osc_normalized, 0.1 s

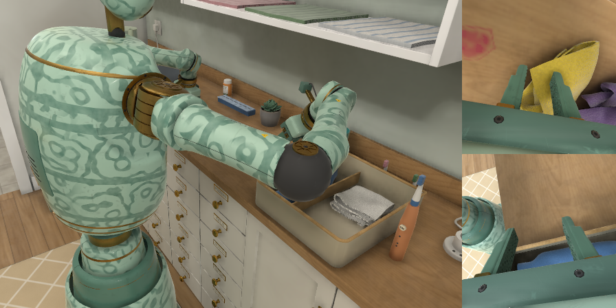R 424 -259 166, 3 67 -75, 100 -4 0, 60. L 423 289 48, -2 16 -99, -9 98 16, 32. Base. Camera -200 -855 600, 52 70 -49, 81 -58 3

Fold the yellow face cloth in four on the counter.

[-0.022, 0.098, 0.003, 0.112, -0.005, -0.005, -0.08, 0.000, 0.000, 0.000, 0.000, 0.000, 0.000, 0.42, 0.000, 0.000, 0.000]
